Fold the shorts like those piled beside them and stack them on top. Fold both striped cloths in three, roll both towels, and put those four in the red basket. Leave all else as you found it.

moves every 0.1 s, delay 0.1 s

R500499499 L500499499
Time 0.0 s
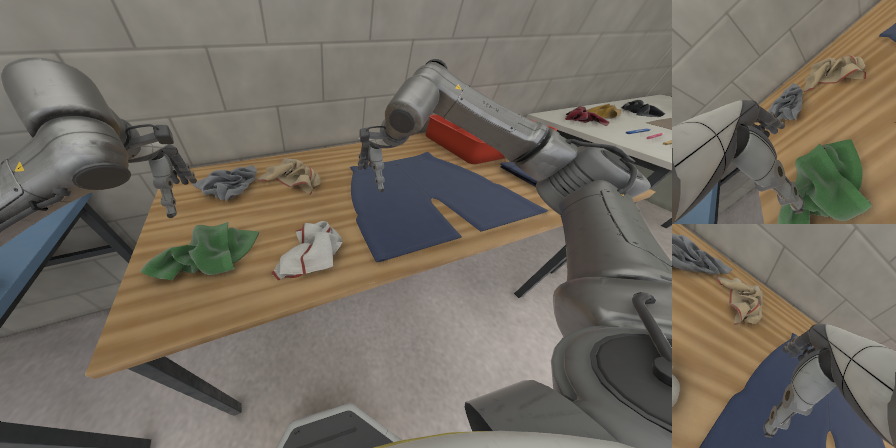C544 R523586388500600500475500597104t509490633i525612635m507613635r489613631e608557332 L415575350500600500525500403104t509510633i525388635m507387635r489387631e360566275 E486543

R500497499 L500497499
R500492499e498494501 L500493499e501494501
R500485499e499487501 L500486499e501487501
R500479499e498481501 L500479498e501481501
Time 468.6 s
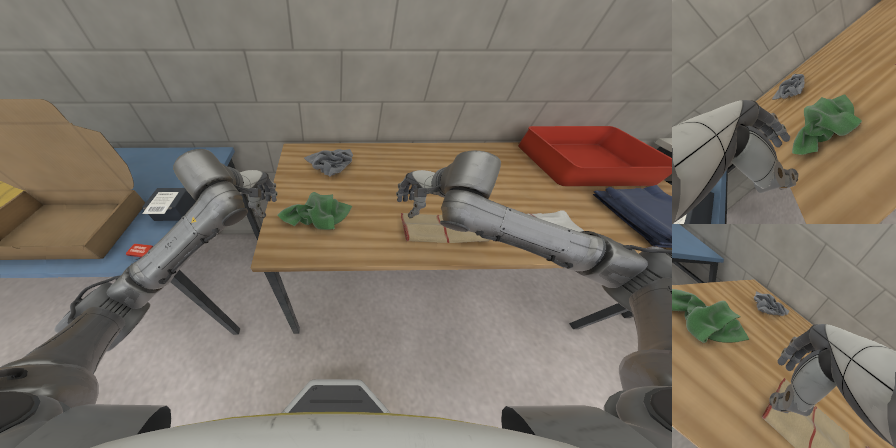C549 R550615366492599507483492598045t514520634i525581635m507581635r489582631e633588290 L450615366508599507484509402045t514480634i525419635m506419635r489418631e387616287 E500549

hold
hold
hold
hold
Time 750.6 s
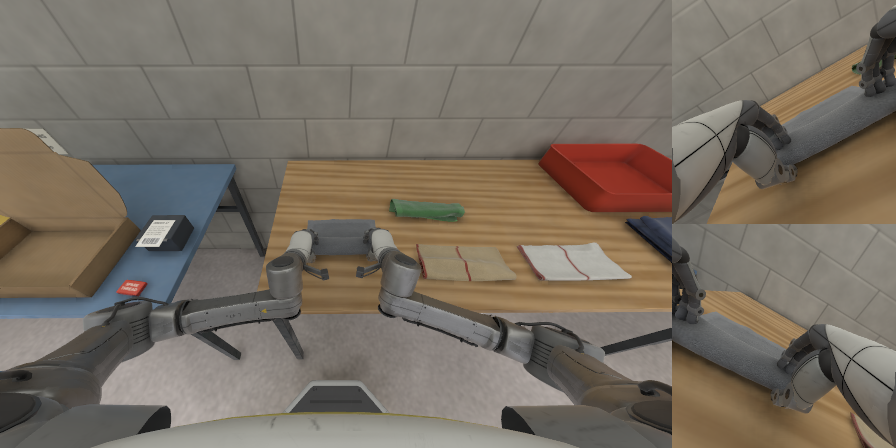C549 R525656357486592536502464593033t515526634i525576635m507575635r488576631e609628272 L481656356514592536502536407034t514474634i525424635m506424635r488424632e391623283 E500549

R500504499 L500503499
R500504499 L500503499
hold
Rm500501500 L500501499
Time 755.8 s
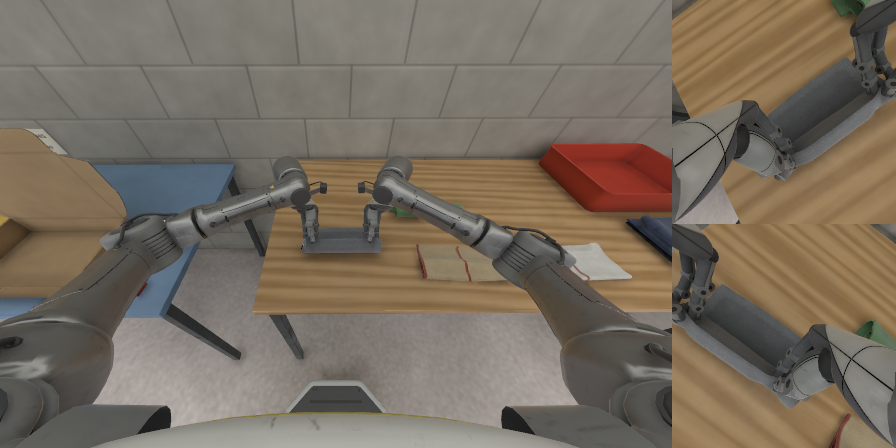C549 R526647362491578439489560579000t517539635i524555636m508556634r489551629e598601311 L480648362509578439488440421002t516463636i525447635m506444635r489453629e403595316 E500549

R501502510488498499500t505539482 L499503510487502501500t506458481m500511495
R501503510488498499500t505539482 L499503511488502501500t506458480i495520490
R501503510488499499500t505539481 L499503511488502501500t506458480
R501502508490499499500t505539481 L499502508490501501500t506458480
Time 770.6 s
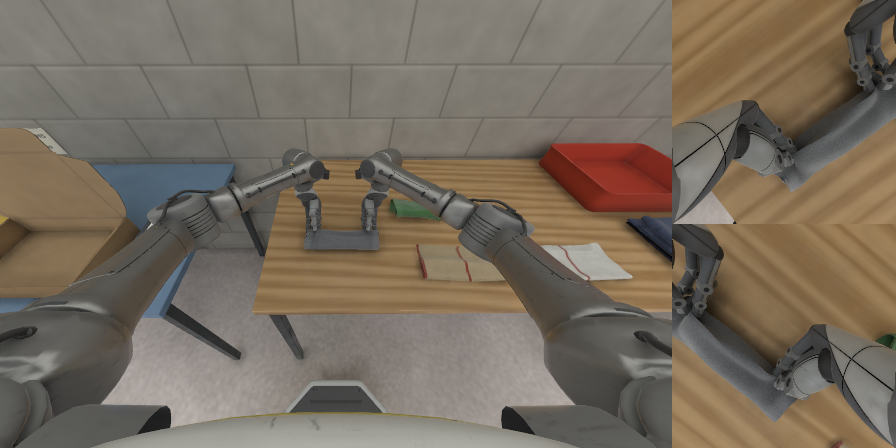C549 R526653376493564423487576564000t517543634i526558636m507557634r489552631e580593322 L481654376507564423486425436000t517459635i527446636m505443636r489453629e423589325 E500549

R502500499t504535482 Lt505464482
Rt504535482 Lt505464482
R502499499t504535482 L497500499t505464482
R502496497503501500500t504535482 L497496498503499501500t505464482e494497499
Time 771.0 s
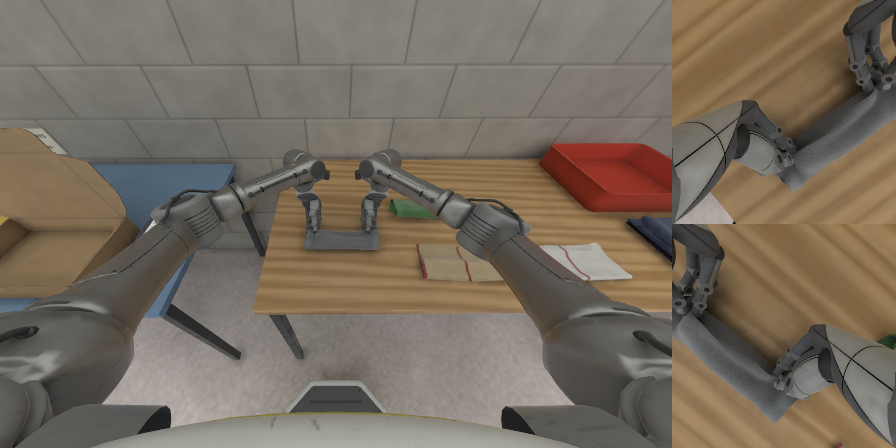C549 R526654376494564423487576564000t517543634i526558636m507557634r489552631e579593323 L481654376506564423486424436000t517459635i527446636m505443636r489453629e424589325 E500549

R502492495507501500500t504535482 L497492495506499501500t505464482e484497497
R502489493509501500500t504535482 L497489493508499500500t505464482
R503488492509501500500t504535482 L498489492509499500500t505464482
R502488493508502500500t504535482 L498489493509498500500t505464482
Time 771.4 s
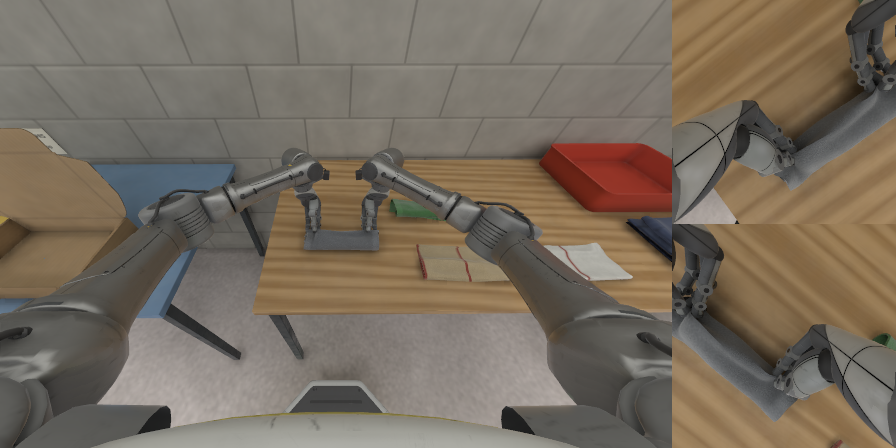C549 R526651375493569428487571569000t517543634i526558636m507557634r489552631e585594320 L481652375507569428487429431000t517458635i527446636m505443636r489453629e417588324 E500549

R502489493508502500500t504535482 L498489493509498500500t505464482
R502489493510502500500t504535482e519499492 L497488493510498500500t505464482
R502487492512501500500t504535482e520500491 L498487492512499500500t505464482
R503487491513502500500t504535482e519503489 L498486490513499499500t504465482
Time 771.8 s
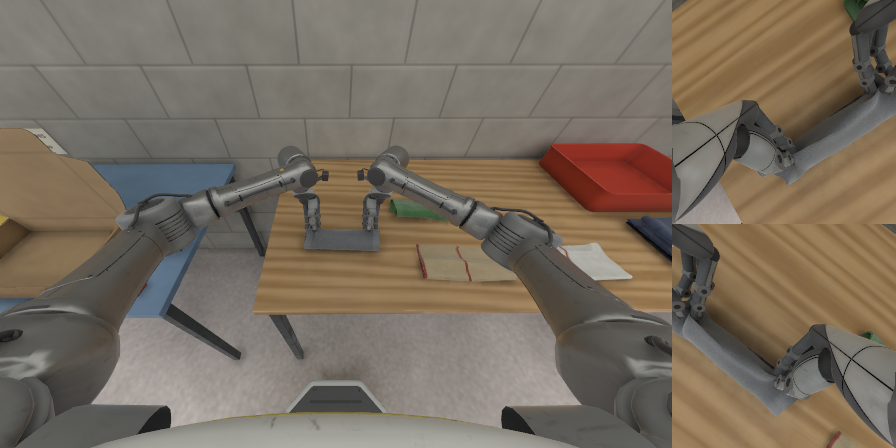C549 R526647373491577437489562578000t517543634i526559636m507558635r489552631e594595317 L481647373509578437489438422000t517458634i527446636m505443636r489453629e409589321 E500549

R502487491513502500500t504535482e517504489 L498486491513498499500t504465482
R502487491513502500500t504535482 L498486491513498499500t504465482
R502486492512502500500t504535482 L498487492512498500500t504465482
R502485493510501500500t504535482 L498485493510498500500t504465482
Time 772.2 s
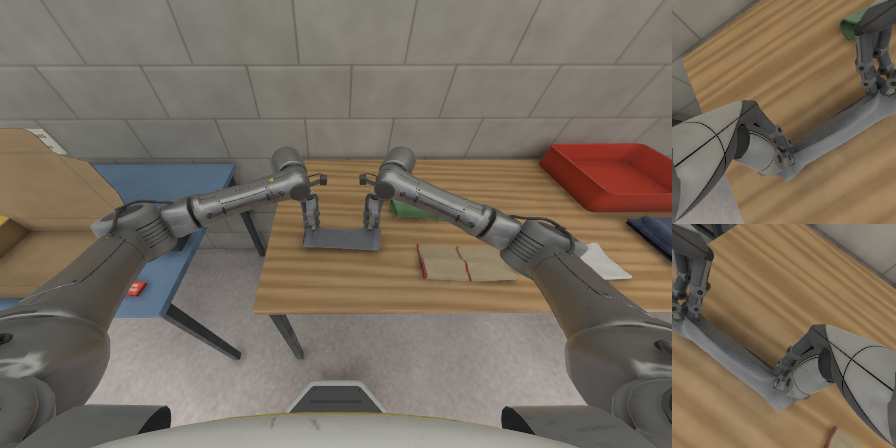C549 R527642370489588453491546588000t517543634i526559636m507558635r489552631e602596312 L481642370511588453490454412000t517458634i527446636m505443636r489453629e400589318 E500549

R502483495508501500500t504535482m499489495 L498484495508499500500t504465482
R501482496507501500500t504535482 L498482496507499500500t504465482
R501482497507501500500t504535482 L499482496507499500500t504465482
R502482496507501500500t504535482 L499482496507499500500t504465482
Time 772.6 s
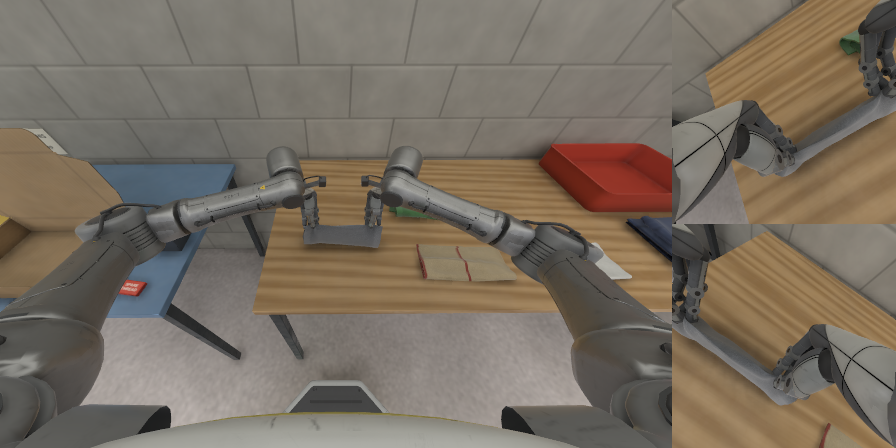C549 R527636368488593464492535593000t517543634i526559636m507558635r489552631e606596310 L481636368512593464492465407000t517458634i527446636m505443636r489453629e396589316 E500549

R502482496507501501500t504535482 L498482496507499500500t504465482
R501482496508501500500t504535482 L498482496507499499500t504465482
R501482496507501500500t504535482 L499482496507499499500t504465482
R501482496507501500500t504535482 L499482496507499500500t504465482e494494499
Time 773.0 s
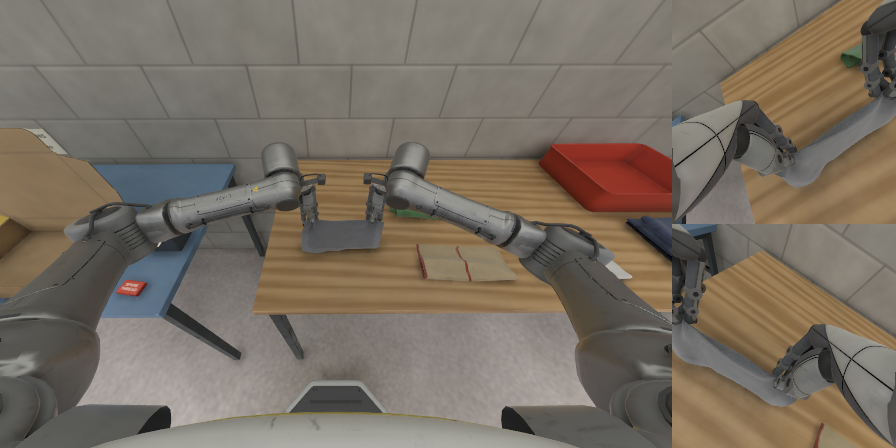C549 R527629367487596474493526596000t517543634i526559636m507558635r489552631e608595309 L480629367513596473493474404000t517458634i527446636m505443636r489453629e393587315 E500549

R502484496507501500500t504535482 L499483497507499500500t504465482e495493500
R502489497505501500500t504535482 L499489497505499500500t504465482
Rt504535482 Lt504465482
R501499500t504535482 Lt504465482
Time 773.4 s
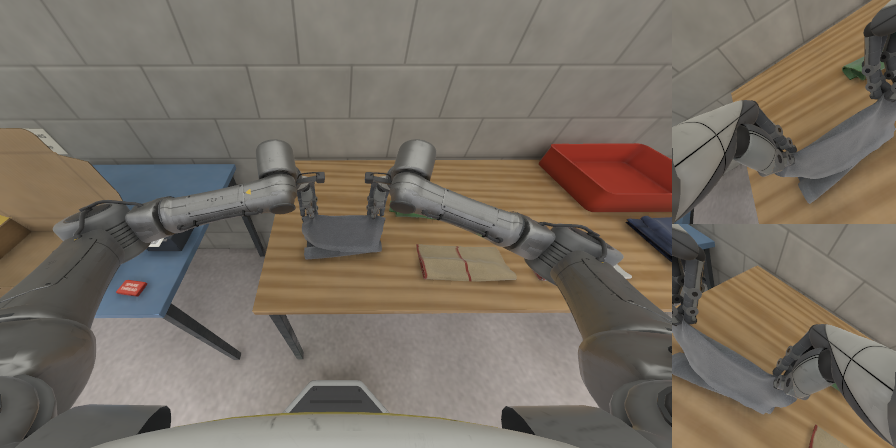C549 R527623366487598482494517598000t517543634i526559637m507558635r489552631e610594308 L481623367514597482494483402000t517458634i527446636m505443636r489453629e391585314 E500549

Rt504535482 Lt504465482
Rt504535482 Lt504465482
Rt504535482 Lt504465482
Rt504535482 Lt504465482
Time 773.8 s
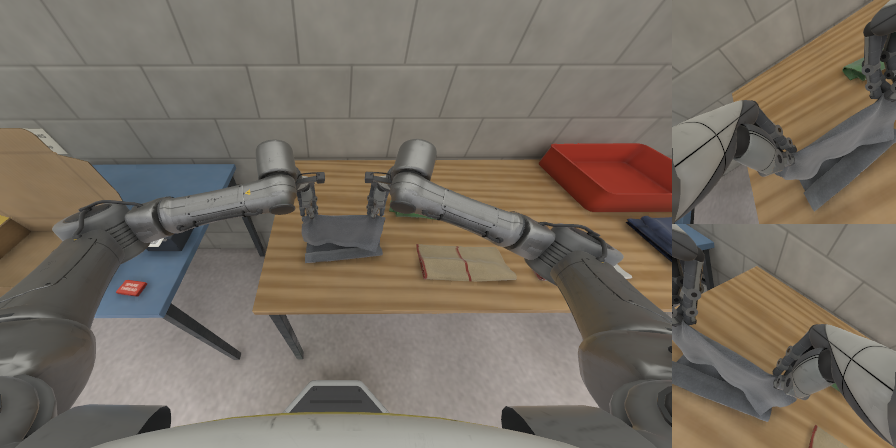C549 R527623366487597482494517598000t517543634i526559637m507558635r489552631e610594308 L481623366513597482494483402000t517458634i527446636m505443636r489453629e391585314 E500549

Rt504535482 Lt504465482
Rt504535482 Lt504465482
Rt504535482 Lt504465482
Rt504535482 Lt504465482
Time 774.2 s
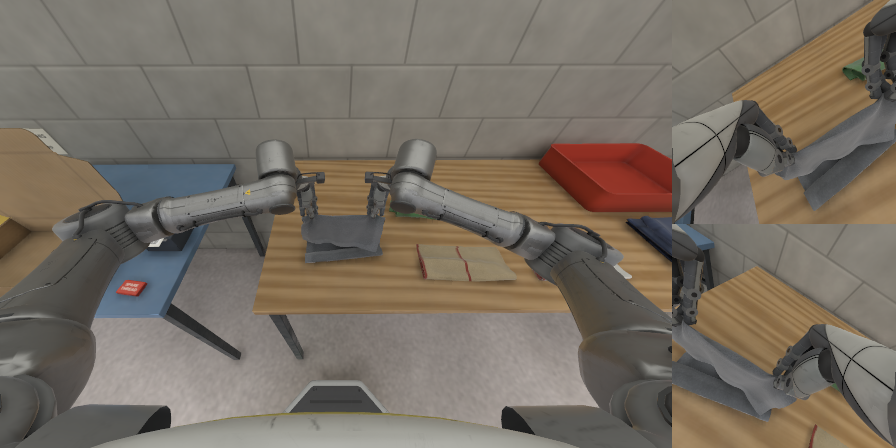C549 R527623366487597482494517598000t517543634i526559637m507558635r489552631e610594308 L481623366513597482494483402000t517458634i527446636m505443636r489453629e391585314 E500549

Rt504535482 Lt504465482
Rt504535482 Lt504465482
Rt504535482 Lt504465482
Rt504535482 Lt504465482
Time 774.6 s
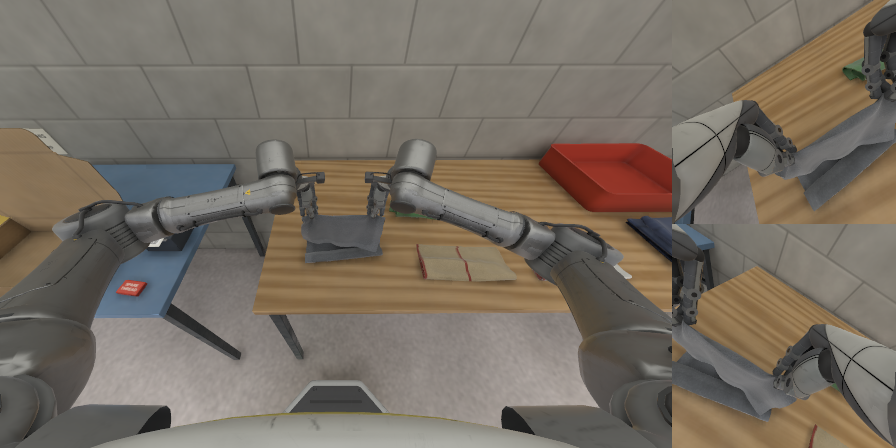C549 R527623366487597482494517598000t517543634i526559637m507558635r489552631e610594308 L481623366513597482494483402000t517458634i527446636m505443636r489453629e391585314 E500549

Rt504535482 Lt504465482
Rt504535482 Lt504465482
Rt504535482 Lt504465482
Rt504535482 Lt504465482
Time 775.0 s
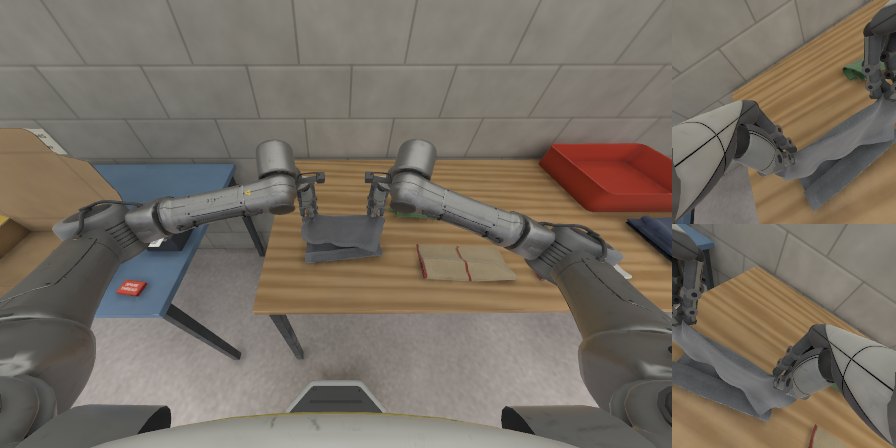C549 R527623366487597482494517598000t517543634i526559637m507558635r489552631e610594308 L481623366513597482494483402000t517458634i527446636m505443636r489453629e391585314 E500549

Rt504535482 Lt504465482
Rt504535482 Lt504465482
R501501504t504535482 L498501504500500500500t504465482
R501503510499500500500t504535482 L498503510499500500500t504465482
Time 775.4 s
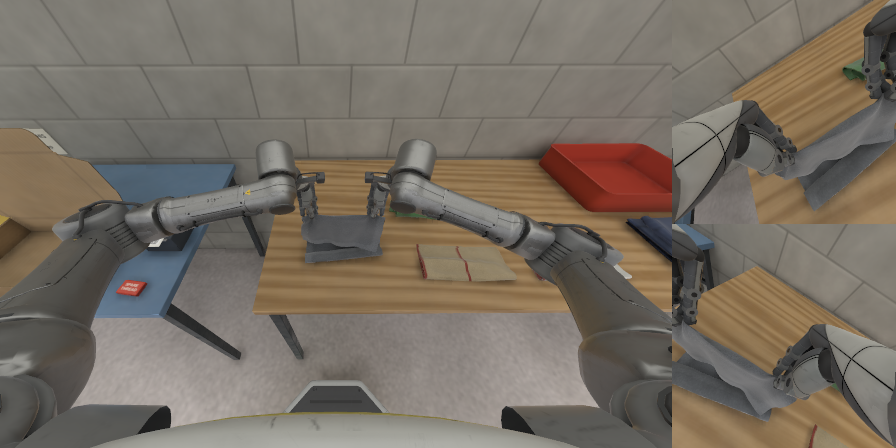C549 R527623366487597482494517598000t517543634i526559637m507558635r489552631e610594308 L481623366513597482494483402000t517458634i527446636m505443636r489453629e391585314 E500549

R501505515498500500500t504535482 L499505515t504465482
R502505517t504535482 L499505516499500501500t504465482
R501505516499500500500t504535482 L499505516498500501500t504465482
R501505515499500500500t504535482 L499505515t504465482
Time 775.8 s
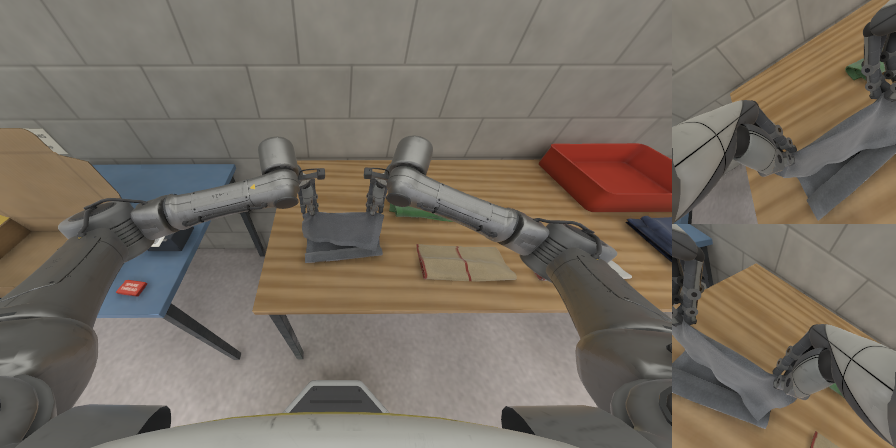C549 R527625372487597480494520598000t517543634i526559637m507558635r489552631e608593310 L481625372513597480494481402000t517458634i527446636m505443636r489453629e393585316 E500549

R502505515499500499500t504535482 L499505515499500500500t504465482
R502505516499500499500t504535482 L499505516499500500500t504465482
R501505516499500500500t504535482 L499505516499500500500t504465482
R501505516499500500500t504535482 L498506516499500500500t504465482
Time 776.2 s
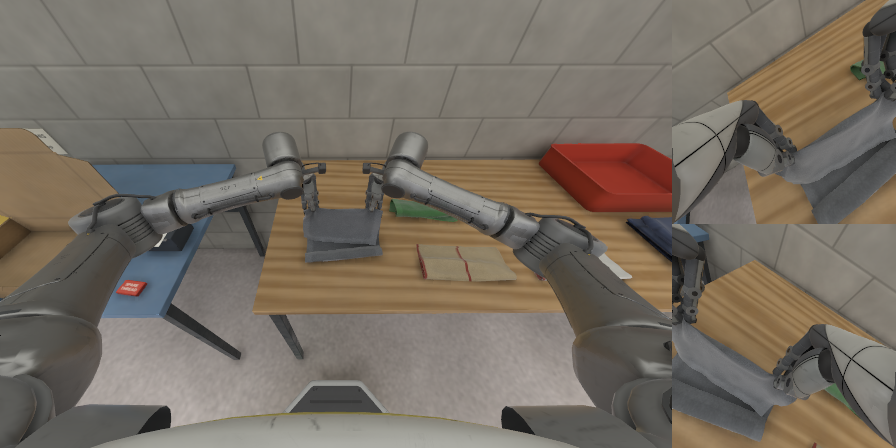C549 R527627378487596477494522597000t517543634i526559636m507558635r489552631e605592312 L481627378513596477493477403000t517458634i527446636m505443636r489453629e396585318 E500549

R501506515499500500500t504535482 L498507515499500500500t504465482
R501509513499500500500t504535482 L499508514499500500500t504465482
R501511512499500500500t504535482 L499510513499500501500t504465482
R502511512499500499500t504535482 L499511513499500501500t504465482
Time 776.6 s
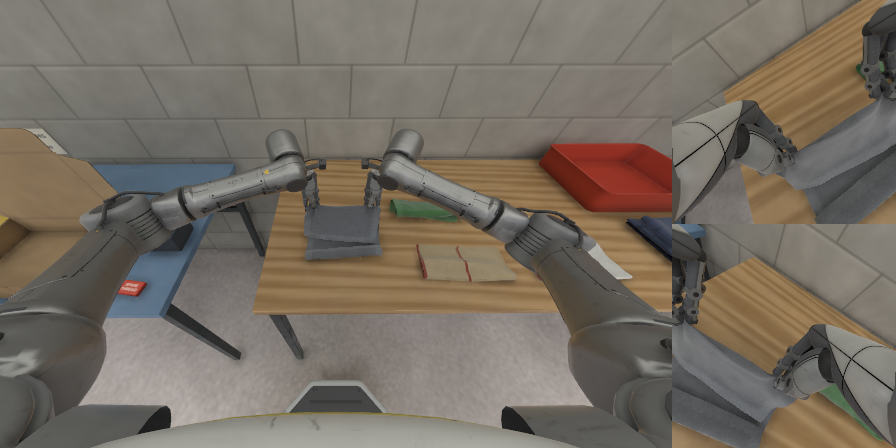C549 R526630384487596474493525597000t517543634i526559636m507558635r489552631e602592314 L481630384513596474493475404000t517458634i527446636m505444636r489453629e400585319 E500549

R502510512499500499500t504535482 L499511512499500500500t504465482
R501510512499500500500t504535482 L498511512499500500500t504465482
R501511511499500500500t504535482 L498511513499500500500t504465482
R502511511499500499500t504535482 L499511513499500500500t504465482
